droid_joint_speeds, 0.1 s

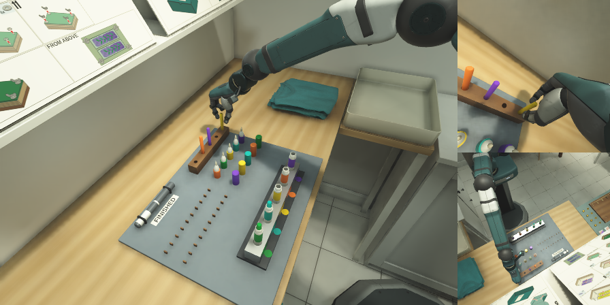R joints 11 68 57 17 0, 811 -136 887, 3 0 -100, 98 -20 3, 11, tips 15 29 125, 15 65 126, 7 44 74. Torso joints 682. Camera 434 451 1383, 38 -62 -68, -87 -49 -4

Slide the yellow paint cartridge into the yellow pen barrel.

[0.00, 0.00, 0.00, 0.00, 0.00, 0.95, 0.000, 0.072, 0.000, 0.000, -0.060, 0.000, 0.000, 0.000, 0.000, 0.000]
